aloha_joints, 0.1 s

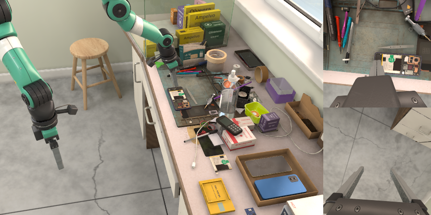R joints -30 45 1 1 -45 107, 335 -5 862, 1 2 -100, 98 21 1, 80. L joints 94 8 50 0 -43 2, -22 517 800, -2 25 -97, 100 9 0, 0. Torso joints 488. Base. Camera 1064 105 1616, -73 24 -64, 29 96 2
[1.635, 0.136, 0.877, -0.008, -0.757, 0.028, 0.00, -0.520, 0.784, 0.024, 0.013, -0.792, 1.875, 1.00, 0.488, 0.000, 0.000, 0.000]

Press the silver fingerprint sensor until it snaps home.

[1.635, 0.128, 0.899, -0.008, -0.770, 0.028, 0.06, -0.520, 0.783, 0.023, 0.013, -0.792, 1.874, 1.00, 0.488, 0.000, 0.000, 0.000]
